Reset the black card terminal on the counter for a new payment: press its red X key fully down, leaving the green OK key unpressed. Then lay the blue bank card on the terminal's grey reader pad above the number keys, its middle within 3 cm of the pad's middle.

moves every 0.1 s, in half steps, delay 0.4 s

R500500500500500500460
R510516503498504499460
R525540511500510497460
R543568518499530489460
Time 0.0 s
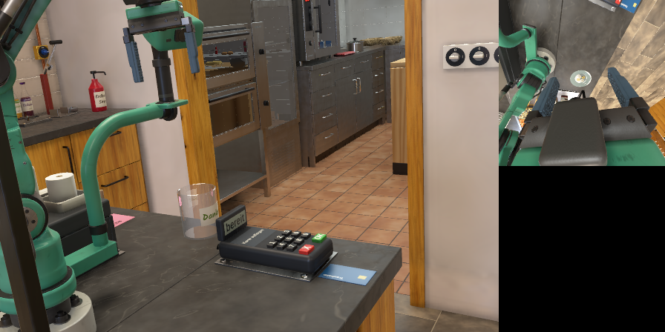C515 R464516449506599492599493491076

R557590522497556479460
R566602524500572472500
R567602526507578467500
R569606527515580463500
R569606527524578460500
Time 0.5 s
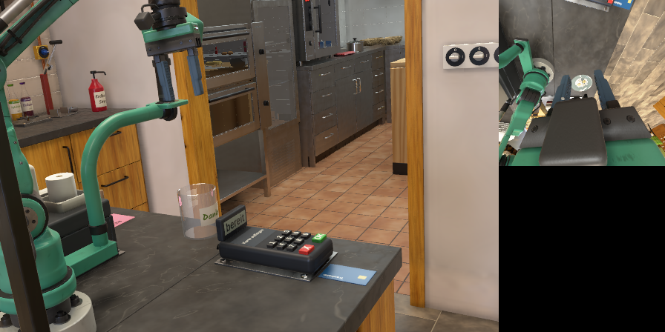C515 R471527452511599489596487475036

R569606527532576462500
R569606527539574463500
R570604525543568465500
R564600523545560472500
R554584517535542480500
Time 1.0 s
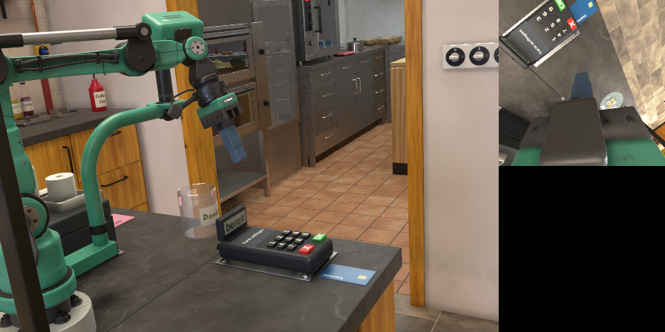C515 R489556459533593486548471417000

R542566509519520490500
R526540504507506498500
hold
R500502500500500500500
hold
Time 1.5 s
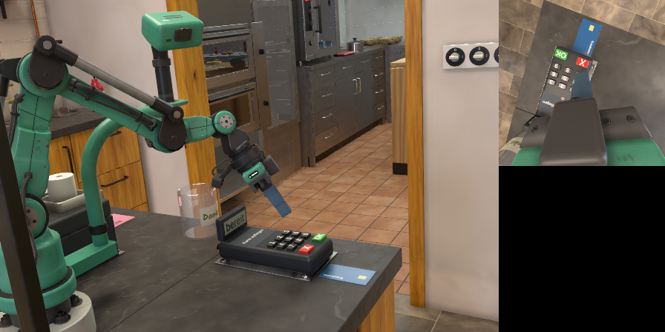C515 R506582465551586496494498400000

R500500500
R510514498
R522534492
R526544491
R524540494
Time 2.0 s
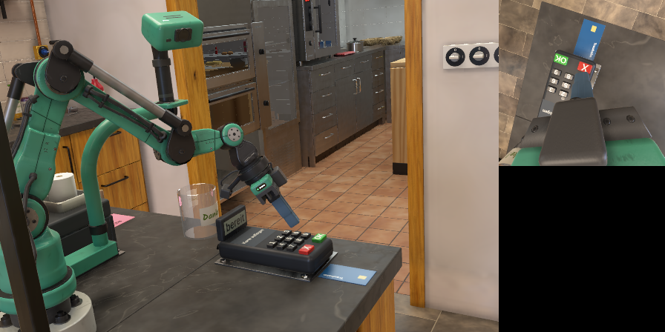C515 R508585465551586496493500400000

R515530497
R506520500
R502512501
R502506501
hold
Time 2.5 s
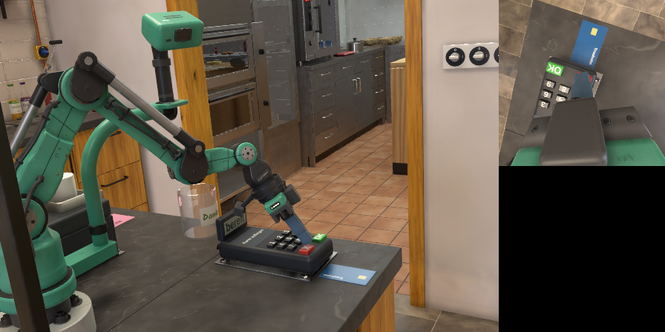C515 R513594463551586496493500400000

hold
R503488500
R504474498502504501540
R519470493504524508540
R533476489503544515540
R541494485504554519540
R544514482508556522540
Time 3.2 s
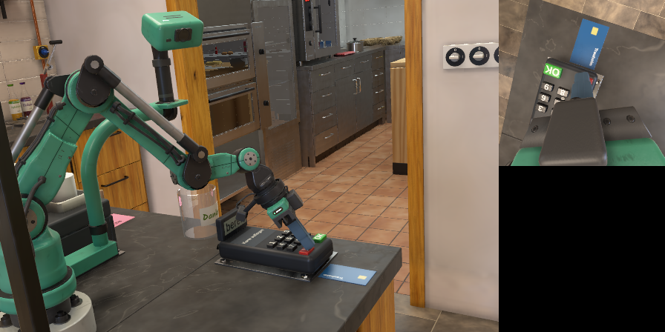C515 R514595463551586496493500400000

R537526484507542514540
R529528488505524507536
R516518493502512504500
R506506500
hold
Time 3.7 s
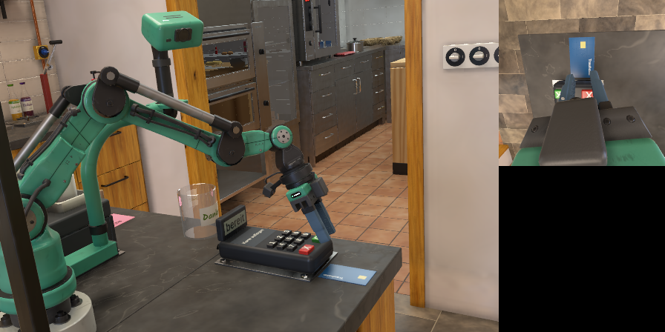C515 R522592460534593483456500410034

hold
R507524495
R516548490
R517550489
R512540492
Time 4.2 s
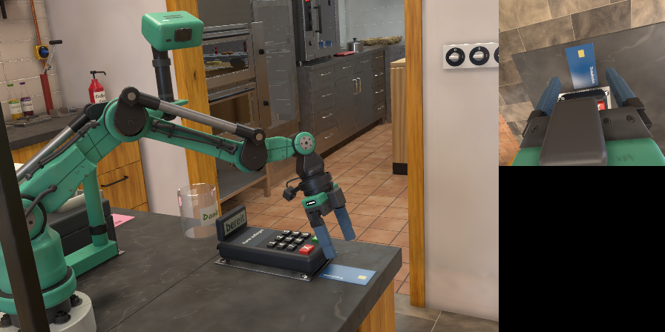C515 R526596459528594481445500416070

R507526495
R503514500
R500506500
hold
R500502500
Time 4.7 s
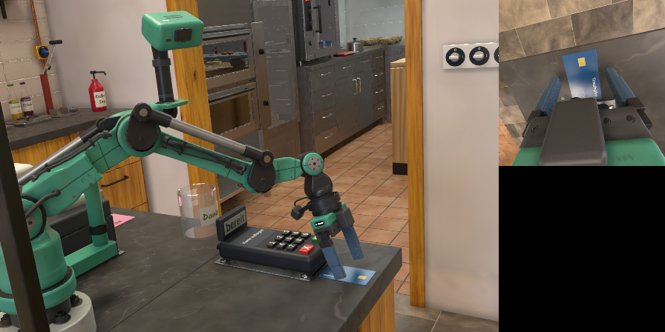C515 R529605457528594481446500416070

R500502500500498500476
hold
R500502500500500500500
hold
hold
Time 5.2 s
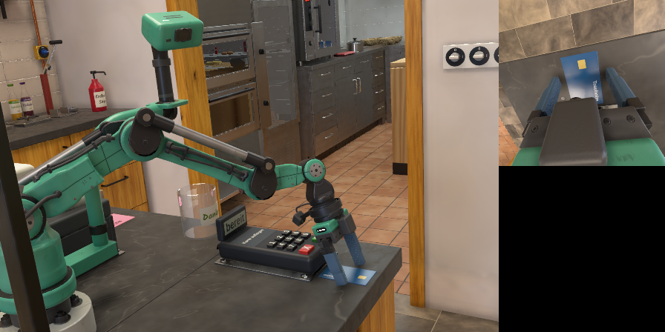C515 R530607457529594481446500416070

hold
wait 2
R503486500500500500490
R505468497
R508438494500496500500
R508414494500488500500
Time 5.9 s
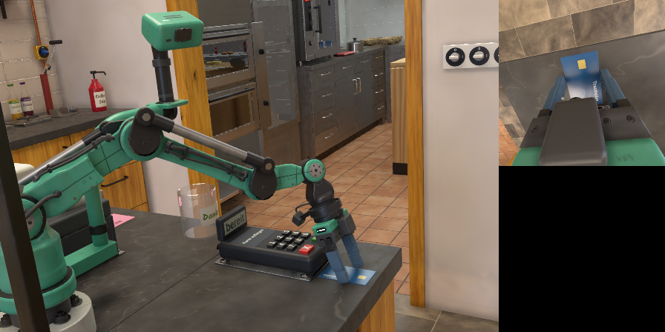C515 R530607457529594481446500416053

R495412503500466500500
R476422516500444500500
R457440526500434500500
R443456533500430500500
R436470538500430500500
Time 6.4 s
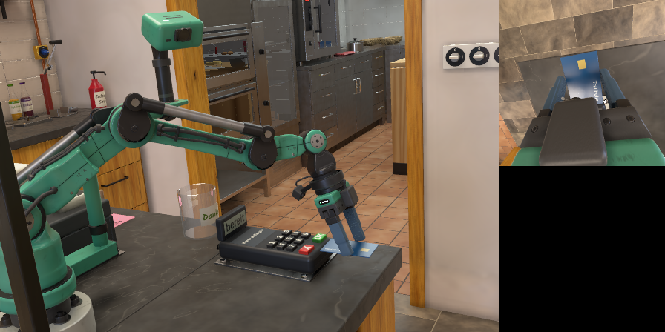C515 R531592456530594484453500412053

R432480540500432500500
R428486541500430500500
R430492543500432500500
R428498544499432502500
R428502544499432502500
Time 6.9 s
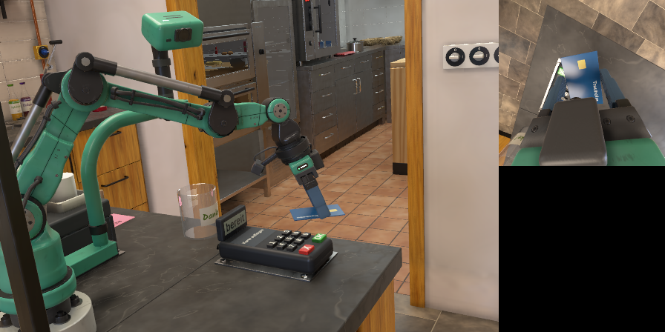C515 R517579464534594504513500401053

R430510543500436500500
R434516544502444501500
R452524535502464501500
R471528525500484500500
R487518515
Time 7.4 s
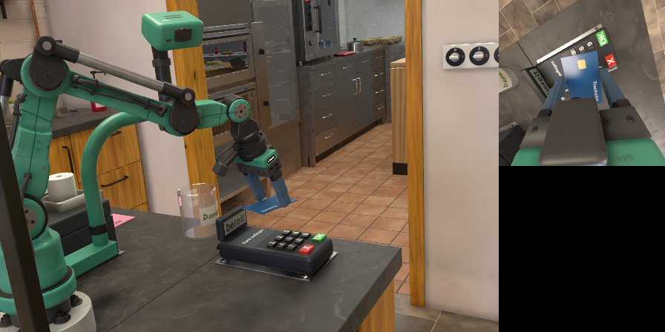C515 R498578476525594524570500429053

hold
hold
hold
R506532508
R511560517
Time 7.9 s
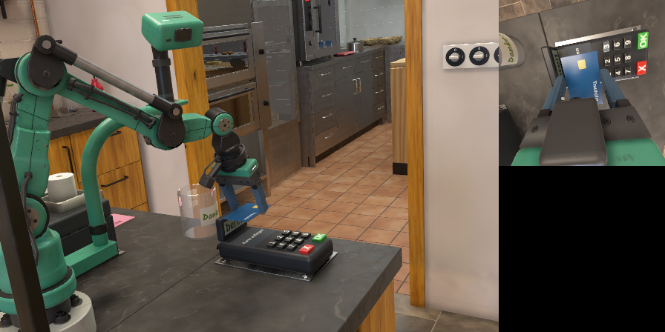C515 R488583483519594529584500446053

R513564519
R510550516
R505532510
R503516503
R500506500
hold
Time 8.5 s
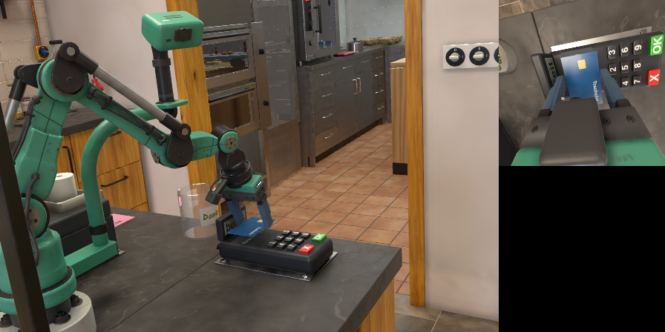C515 R490592486519594529584500446053

hold
R500502500500500500510
R500502500500500500506
hold
hold
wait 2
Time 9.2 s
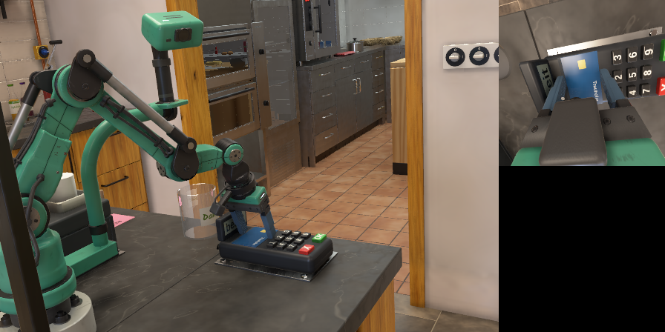C515 R491597487518594529584500446053

R500488497
R495464493
R489438485
R485418477
R483410470
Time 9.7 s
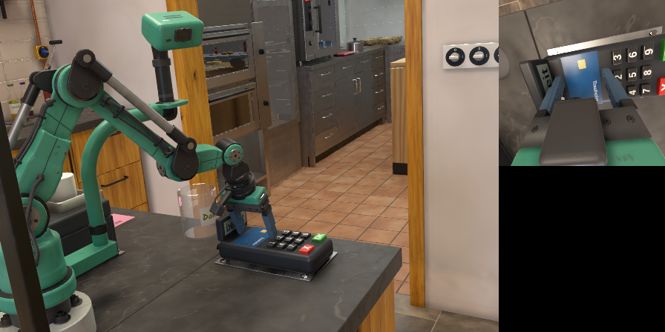C515 R491597487518594529584500446060

R482412469
R482424475500500500517
R487444481
R493464486
R497486495
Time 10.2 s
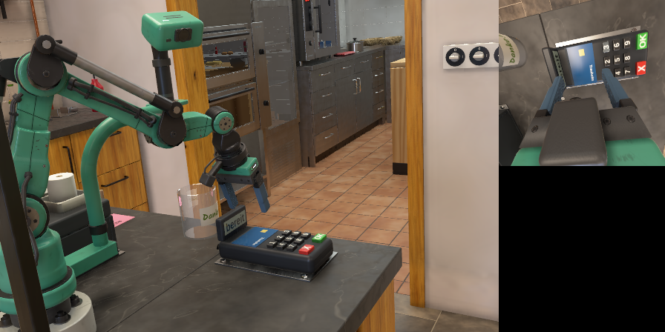C515 R488580482518594529584500446059

R498498499
hold
hold
hold
hold
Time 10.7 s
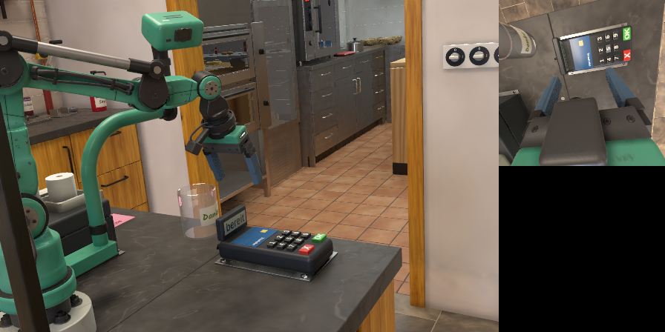C515 R485567477518594529584500446076

hold
hold
hold
hold
hold
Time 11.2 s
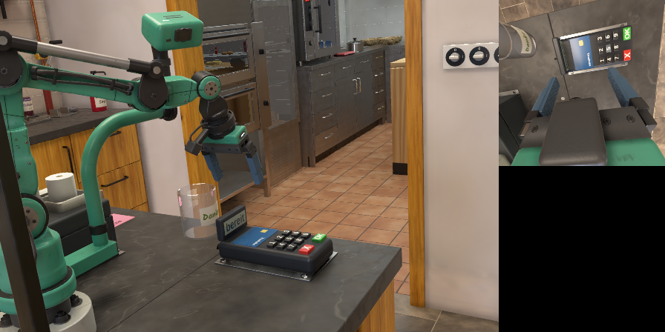C515 R485567477518594529584500446076

hold
hold
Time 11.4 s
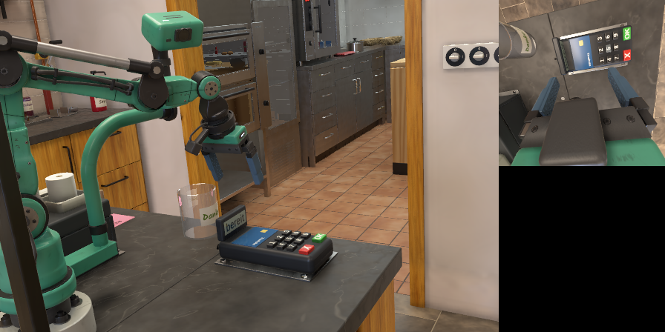C515 R485567477518594529584500446076

hold
hold
hold
hold
hold
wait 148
done
